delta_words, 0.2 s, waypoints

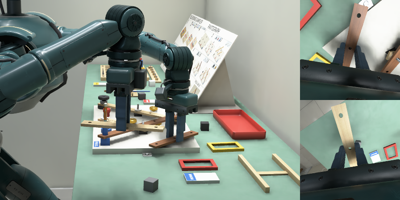R -49 303 990, -1 100 -1, 16 1 99, 24. L 76 422 1272, 0 100 0, -72 0 70, 24. Base. Camera 442, 1 25 97, 100 -2 0

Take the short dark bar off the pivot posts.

R right 0 close 6 L down 7 tipaway 0 close 6 B500500500
